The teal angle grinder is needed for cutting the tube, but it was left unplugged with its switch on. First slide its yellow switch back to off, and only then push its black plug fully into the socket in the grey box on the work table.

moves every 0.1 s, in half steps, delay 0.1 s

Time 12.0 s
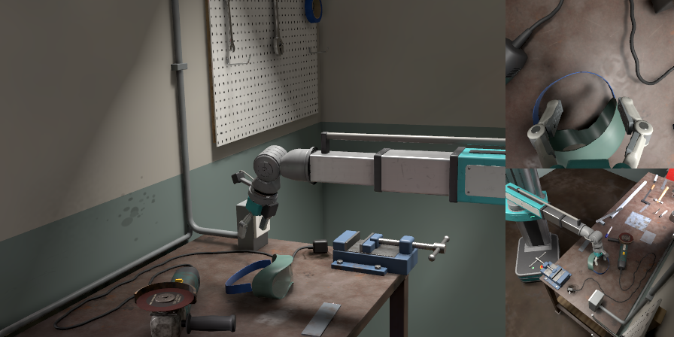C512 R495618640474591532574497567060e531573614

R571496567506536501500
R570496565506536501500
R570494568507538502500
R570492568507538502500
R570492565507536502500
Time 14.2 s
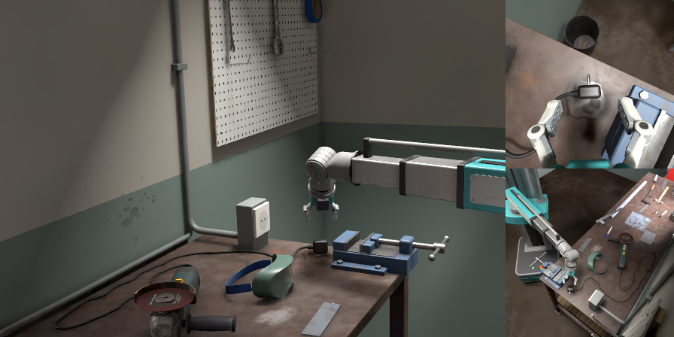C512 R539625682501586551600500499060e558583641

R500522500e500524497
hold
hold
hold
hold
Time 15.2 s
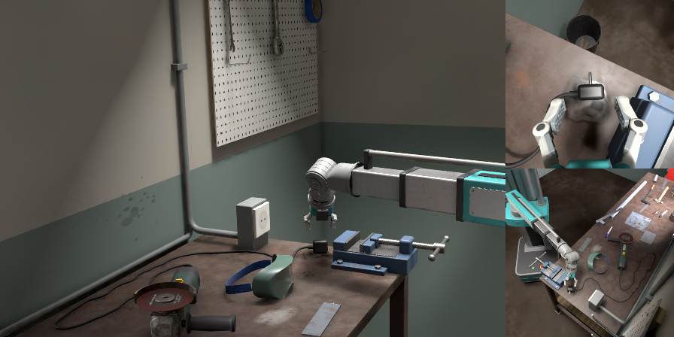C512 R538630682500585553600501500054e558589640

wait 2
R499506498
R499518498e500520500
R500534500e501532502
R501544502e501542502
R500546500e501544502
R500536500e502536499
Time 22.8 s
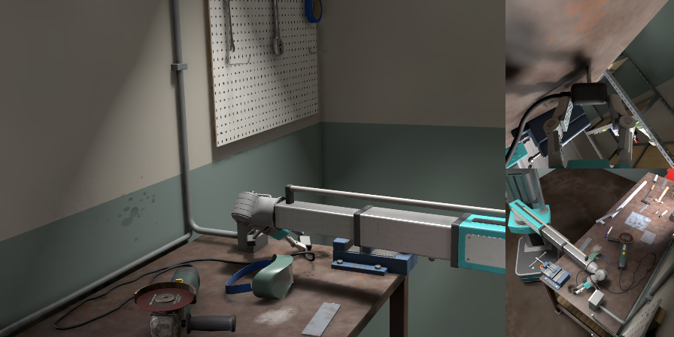C512 R525640685571559539497448585039e512611653

hold
R500500500500500500521
hold
hold
hold
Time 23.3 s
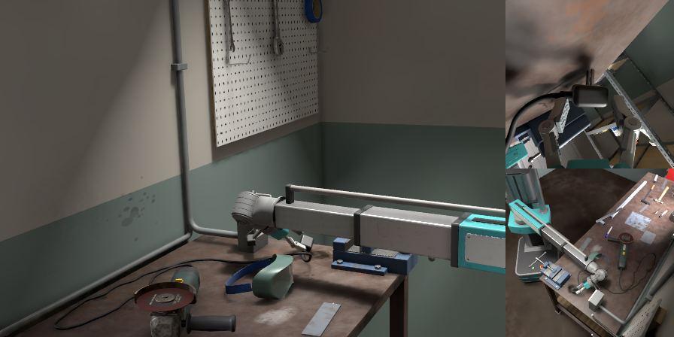C512 R525640685571559539497448585050e512611653

hold
hold
hold
hold
R502498499
R502488499e502490499
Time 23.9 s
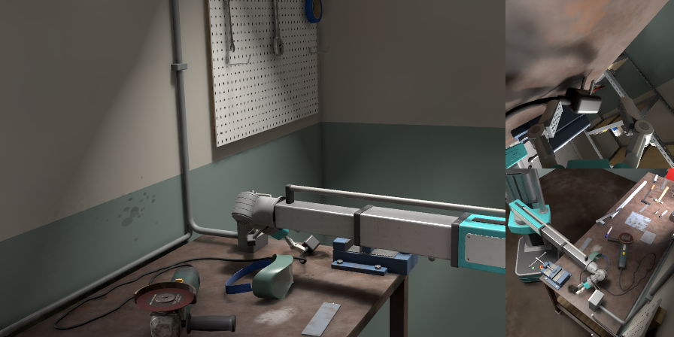C512 R525640685571559539497448585060e512611653

R500472500e500474500
R500456500e499460498
R500446500e498456497
R500442500e496456498
R500444500e498456497
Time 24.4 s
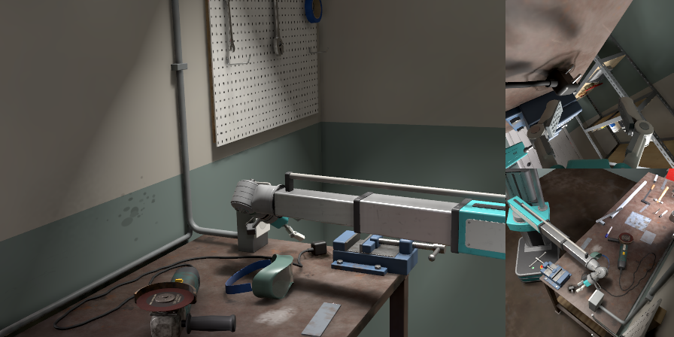C512 R525630685572558539496447585060e512603652

R500448500e499456498
R500450500e499456498
R500456500e502456499
R500468500e503464500
hold
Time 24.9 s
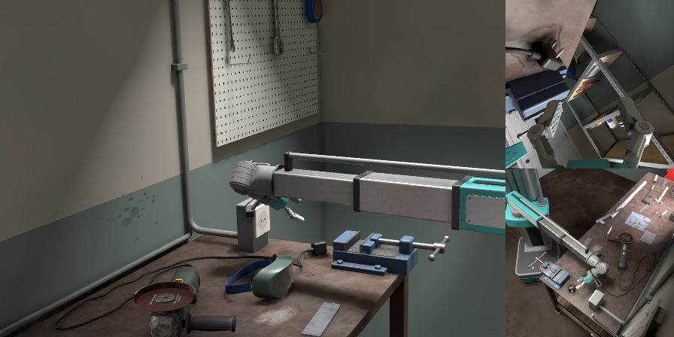C512 R525618685571558539496448585060e511591652

hold
hold
hold
R504510499502502509500
R508522497503504520500
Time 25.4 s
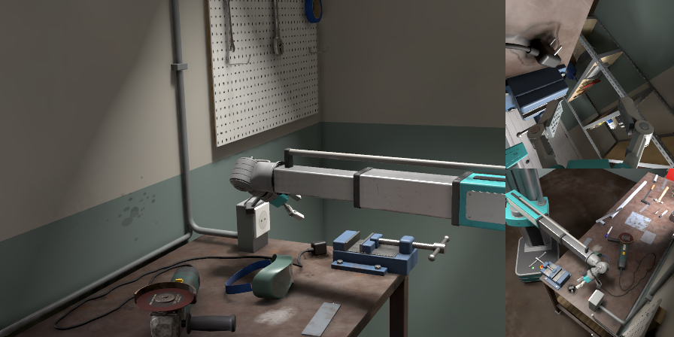C512 R525618685570559539497448585060e512589653

R514532495505510531500
R518538494507514540500
R518538494506518542500
R515536494506520542500
R515534494504522542500
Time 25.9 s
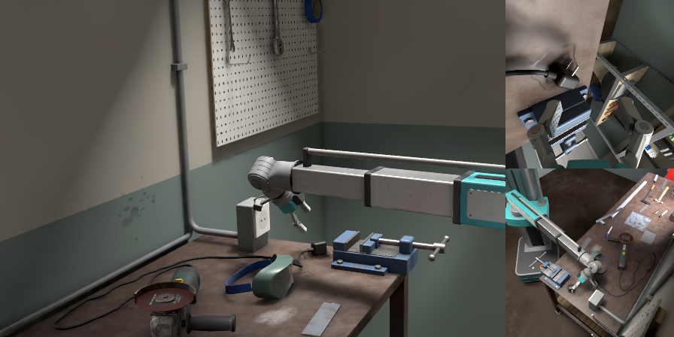C512 R529627684552578535525447581060e523589652

R515530494502524540500
R515526494502526540500
R514522495501526539500
R515518494498528538500
R514516495498530538500
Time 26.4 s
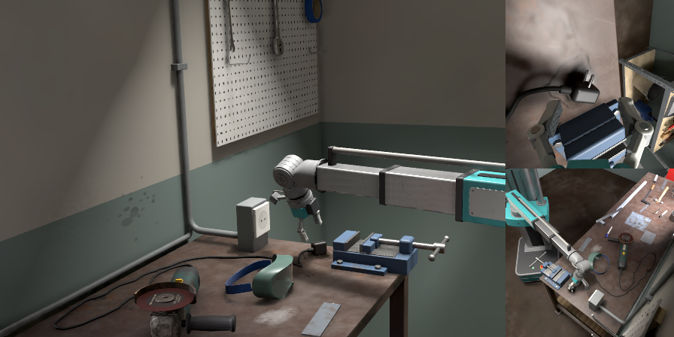C512 R533634682527593526561463570060e538589654

R514512495497530537500
R514508495496530535500
R514506495495532534500
R514502495497530532500
R509500496496524525500
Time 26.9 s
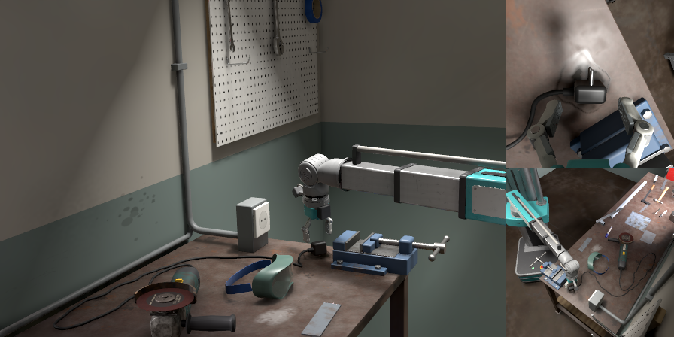C512 R537637681501598519587490548060e554589655

R508500497497516517500
R503500500499508508500
hold
hold
R500502500
R500512500e500514500
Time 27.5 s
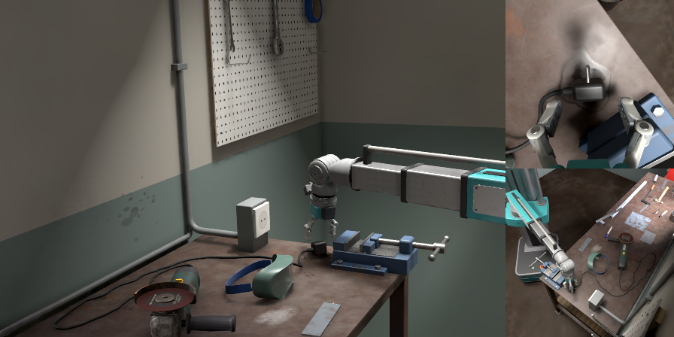C512 R538637680492598517592501538060e560589655

R500522500e500524500
R500524500e500522500
hold
hold
hold
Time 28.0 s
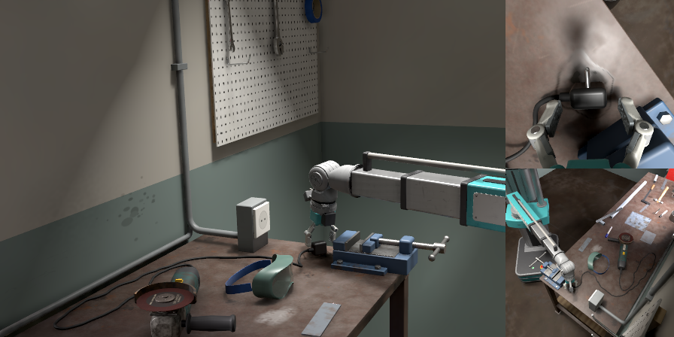C512 R538641681492598517592501539060e560593655

hold
R499500498500500500496
hold
R499500496500498500460
R499500496500498500460
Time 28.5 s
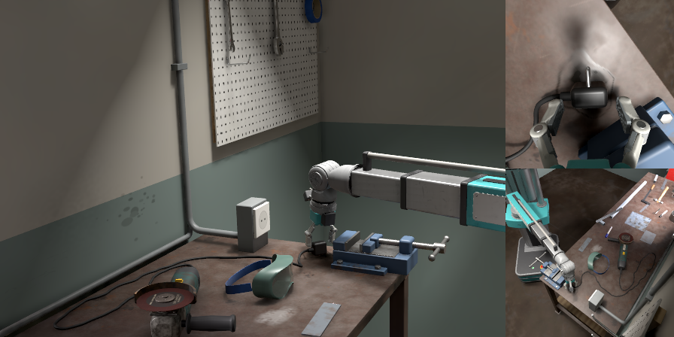C512 R538641680492598517592501539055e560593655

R499500498500500500460
R500500500500500500460
R500500500500500500490
R500500500500500500490
R500500500500500500490
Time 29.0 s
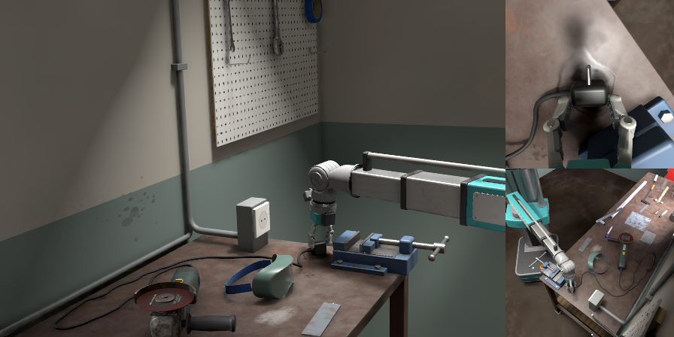C512 R538641680492598517592501539039e560593654

hold
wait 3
R500496500
R500484500e500484503
R500472500e500474503
R500472500e500472503
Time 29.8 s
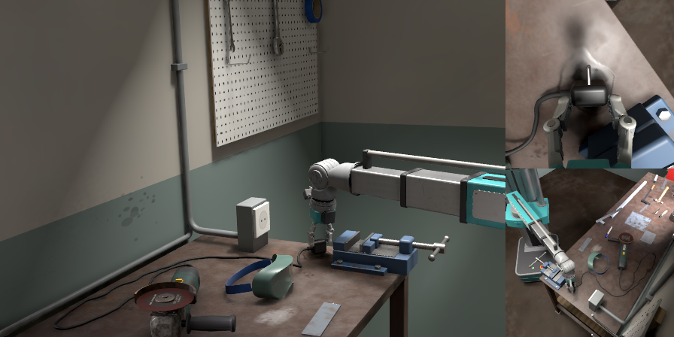C512 R537639680492598517592501539039e560592654

R500484500e500484503
hold
hold
hold
R498500501501492494500
R497500502501480487500
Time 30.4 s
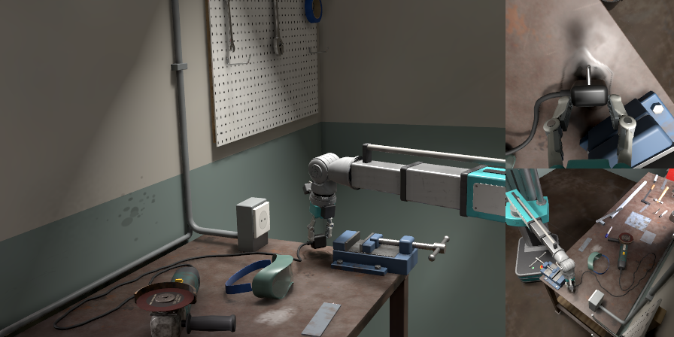C512 R537636680492598517592501539039e560588654

R494500505502470479500
R492498506503464473500
R492496506503460470500
R492494506503458470500
R491492504500460470500
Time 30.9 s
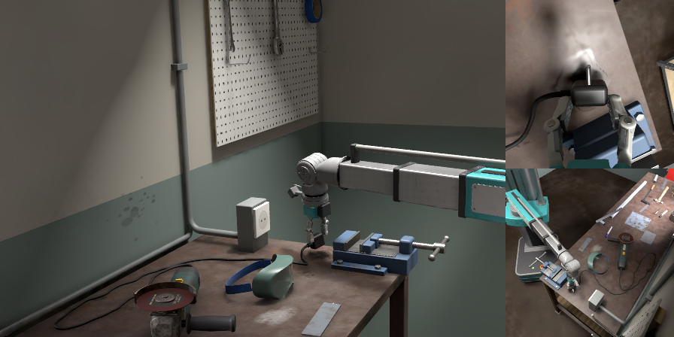C512 R536636681507598519575482563039e552588655

R490490507499460468500
R490488507498460467500
R491486504495462466500
R491486504493464468500
R492484509493464468500
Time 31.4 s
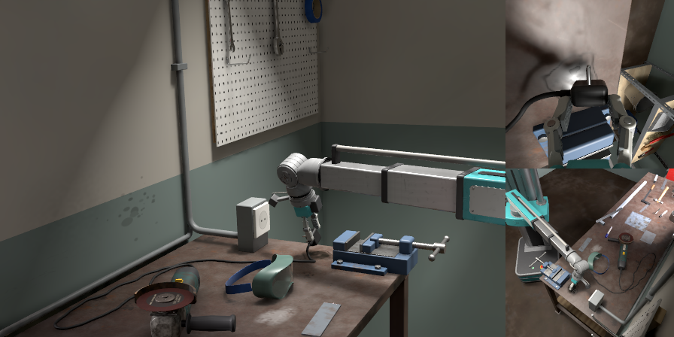C512 R533633683528593525538466586039e540588655

R490480507492464466500
R489478506490464463500
R490478507488466464500
R490478507487468465500
R492480506490476473500
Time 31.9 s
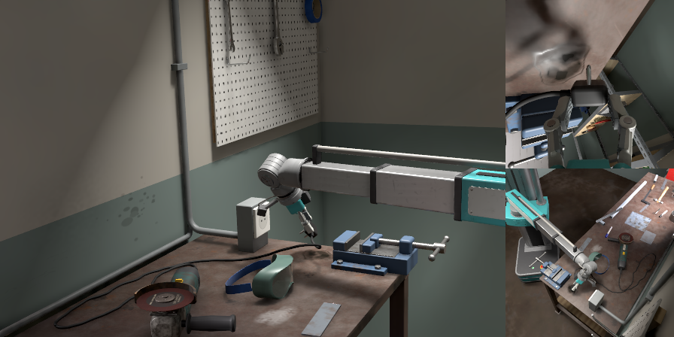C512 R530628685547583530496467594039e528588655

R494486502493484480500
R498492501
hold
R500500500500500500500
hold
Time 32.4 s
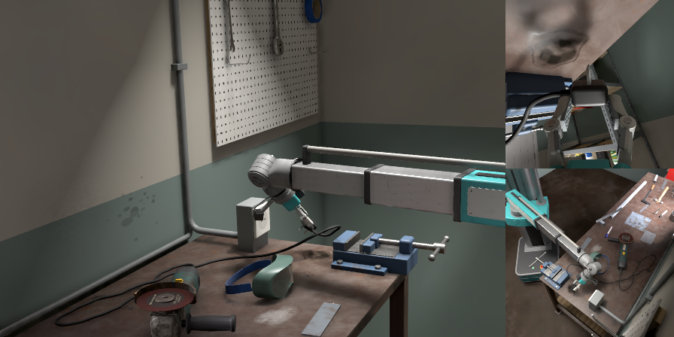C512 R529625685555577533479475594039e523588655

hold
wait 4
R500504500e500506500
R500518500e500520500
R500534500e502534499
R500546500e503542500
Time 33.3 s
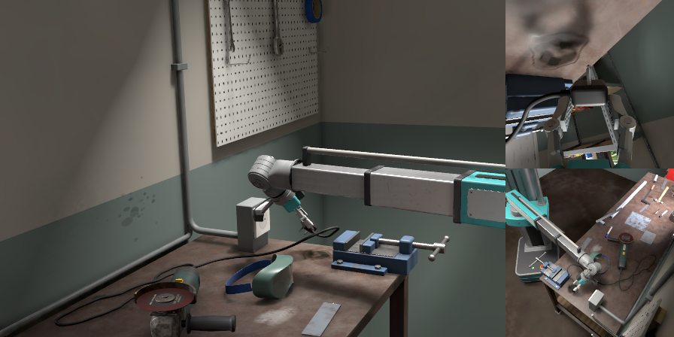C512 R529627685555577533479475595039e523589655

R502550499e503544500
R502546499e502544499
R500532500e499536498
R500514500e497518500
hold
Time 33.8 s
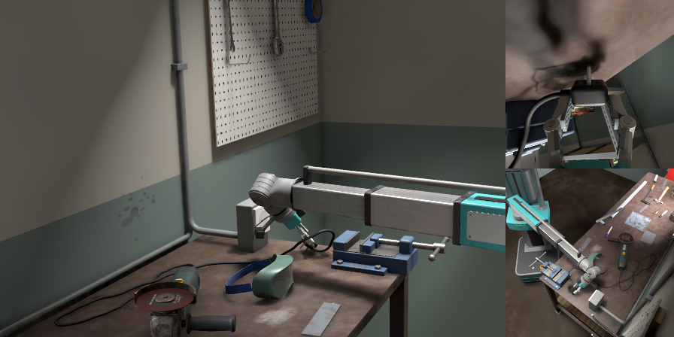C512 R529638685556576533479475595039e523601655

hold
hold
R500500500500500500500
hold
hold
hold
R500500500500500500500
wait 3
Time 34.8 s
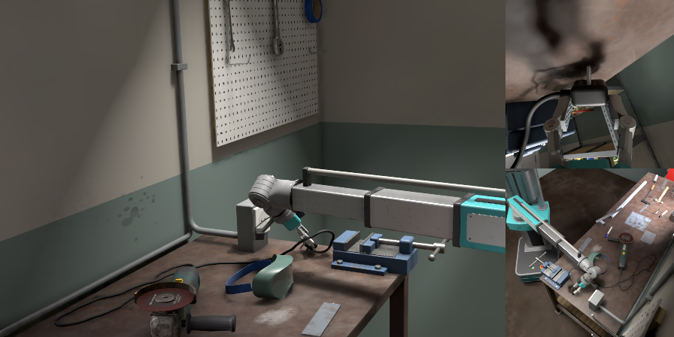C512 R529638685556576533479474594039e523601655

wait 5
R500500500500500500509
hold
R497500500
R494502499498500501508
R489502498497498502500
R487504499
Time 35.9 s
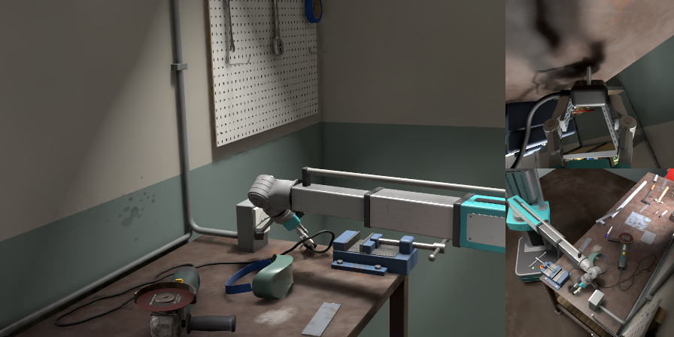C512 R529638685556576533480474594040e522601655

R487504499
R489504498500500503500
R489506498498500504500
R489506498498498504500
R489506498499498506500
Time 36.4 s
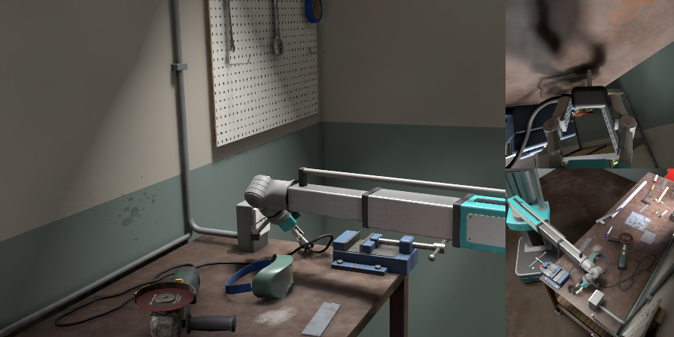C512 R526639685554577533479474594040e520601655

R489506498498498507500
R490506500
R490506500496500505500
R492506499499500506500
hold
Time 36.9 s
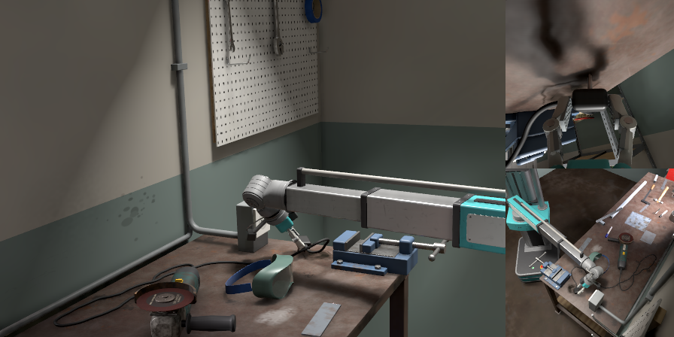C512 R523640684551580533479475594040e519601654

R497502500
R499502498498500501490
hold
hold
hold
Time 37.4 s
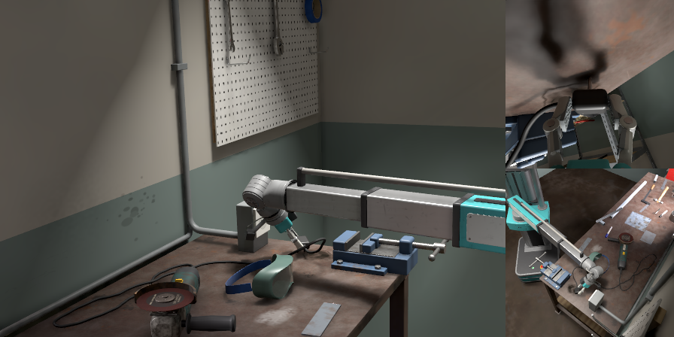C512 R522640684549581533479474594040e519601654

hold
R500502500
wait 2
R500500500508498501500
R498496501519496506500
R498488501531492512500
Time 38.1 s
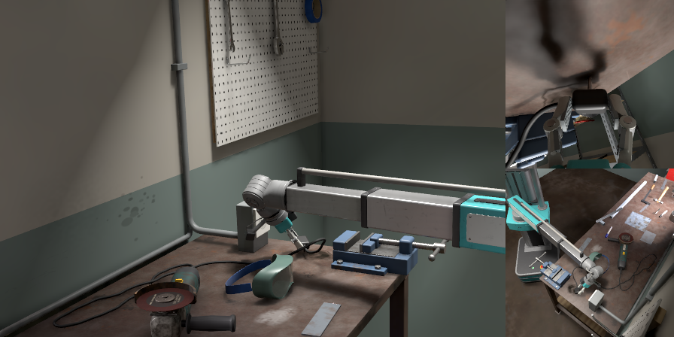C512 R522640684549580535479472594039e519601653

R498478501539490516500
R497472502543488518500
R496466505543488518500
R495464504541486519500
R492460503540484520500
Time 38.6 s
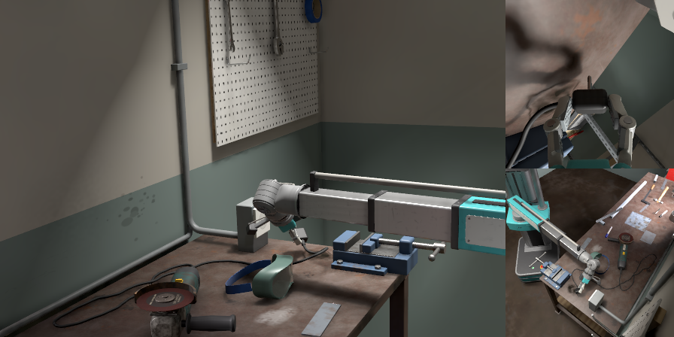C512 R521635685533569565478439576039e527601640

R492456503540482520500
R492452503540480520500
R491450504538478522500
R489448506535476521500
R488446507534474519500
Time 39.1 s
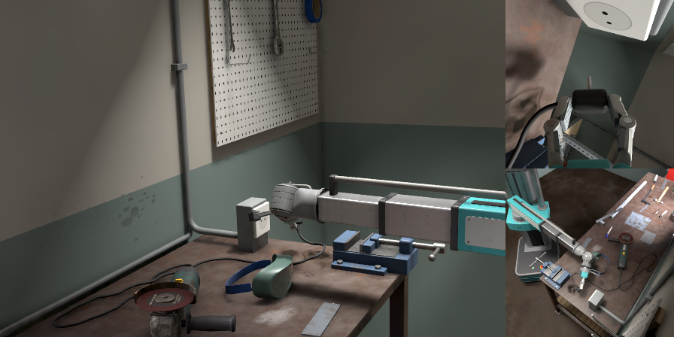C512 R519623686507545589483412545039e537601630

R486444505533472521500
R484444505530470520500
R484446505529466519500
R479450505527462517500
R478456504525462514500
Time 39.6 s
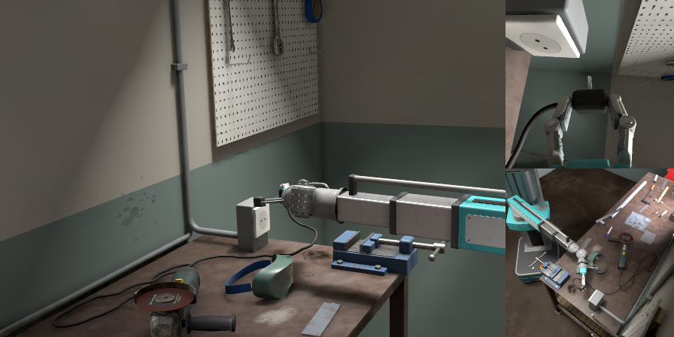C512 R515609688475516596494401515039e548601628

R481468504517470510500
R488480504509480506500
R494490502504490502500
hold
hold
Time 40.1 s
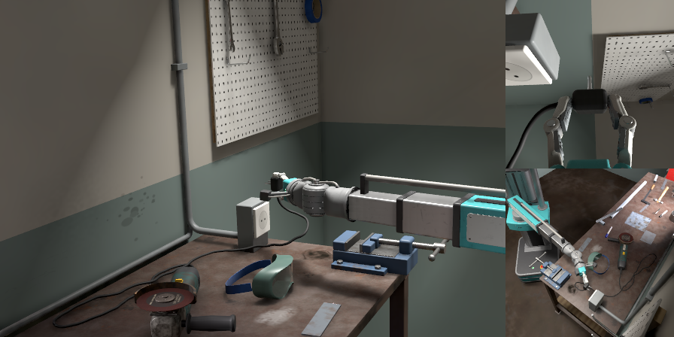C512 R510602689453501588500400501039e554601631

hold
R500502500
R500514500e501514502
R500530500e503532500
R500544500e503542500
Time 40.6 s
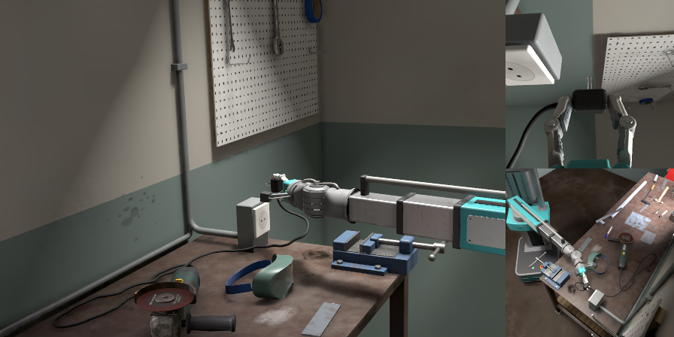C512 R510604689453501588500400501039e554602631

R500552500e503544500
R500554500e501544502
R500552500e503544500
R502548499e503544500
R500548500e503544500
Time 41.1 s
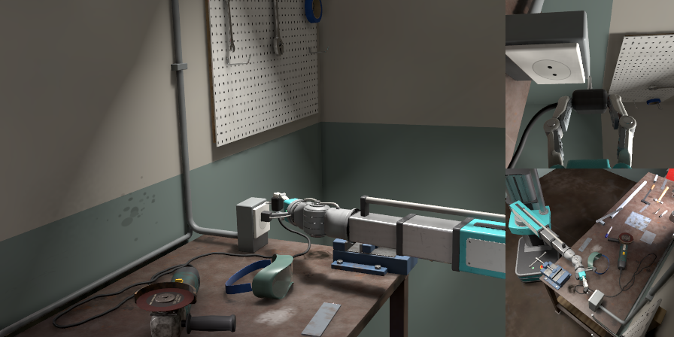C512 R510617689453502588499400502039e554615631

R500548500e501544502
R500548500e500544500
R500538500e502544499
R500522500e500530500
hold
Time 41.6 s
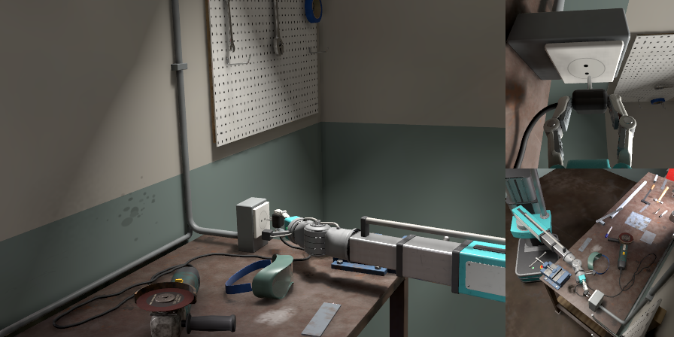C512 R510629689453501588500400501039e554627631

hold
hold
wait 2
R497500500
R493500500
R491500502
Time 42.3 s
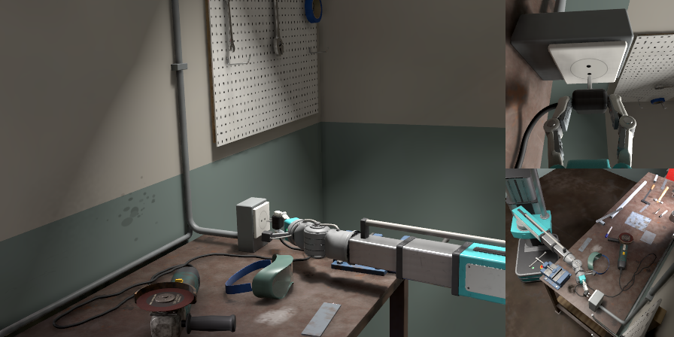C512 R510629689453501588500400501039e554628631

R491500502
R490500503
R491498504
R491498504
R491500504
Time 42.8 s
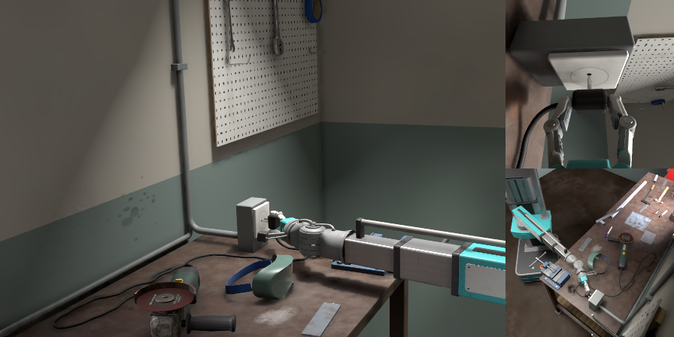C512 R507629690453501588500400501039e551628632

R489500506
R489498506501498502500
R489498506
R488498507
R486498508
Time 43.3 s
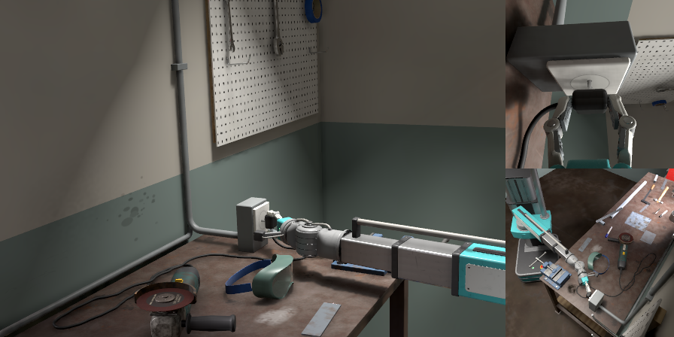C512 R505629691453501588500400502039e549628633

R486498508
R486498508
R483498510
R481498511
R482498513
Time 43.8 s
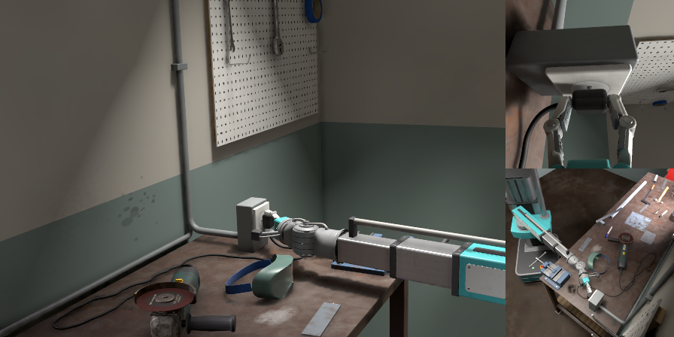C512 R504629692453502588500400502039e547628634

R481500514
R482500513
R482498513
R481498514
R479498515
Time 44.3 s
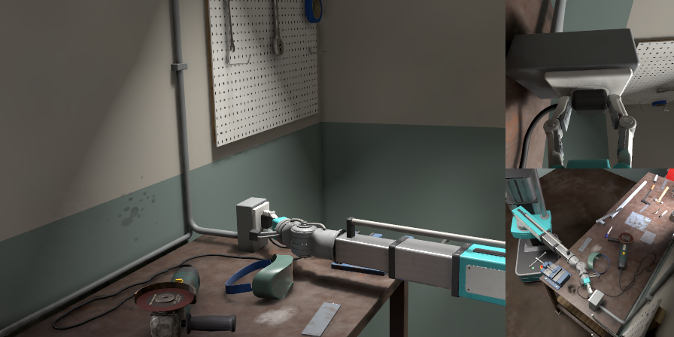C512 R503629692453501588500400501039e546629635

R498502501500500500500
R500502503502498499500
hold
hold
R500500503500500500500
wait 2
R501500502502498499500
R503500500
hold
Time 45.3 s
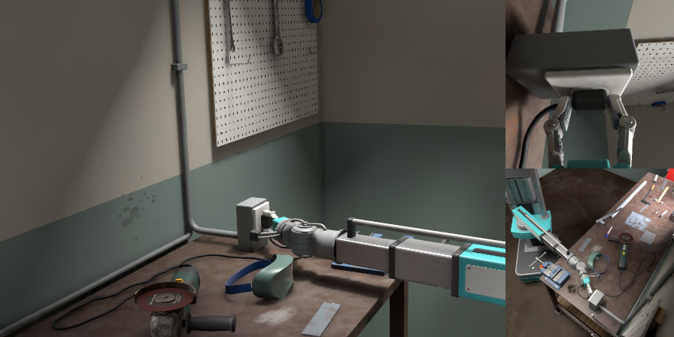C512 R503629692453501588500400501039e547629635

hold
R503500500500500500531
hold
hold
R503498500
R506498498
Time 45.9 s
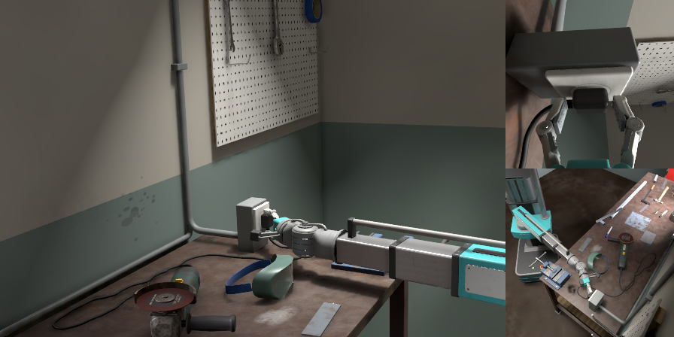C512 R503629692453501588500400501053e547629635

R509500496
R512500493
R516500491
R519500489
R521500487
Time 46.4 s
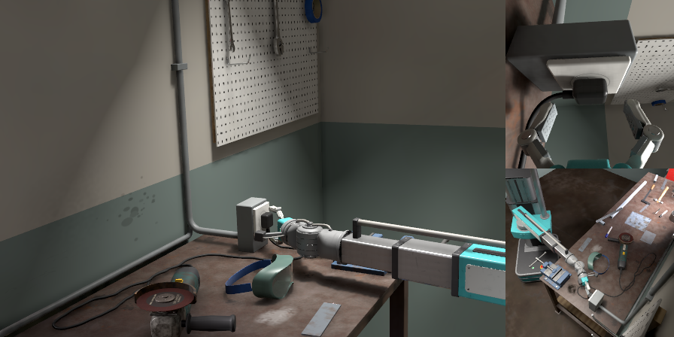C512 R506629690453501588500400501070e550629633

R517500490
R512498493
R508500497
hold
hold
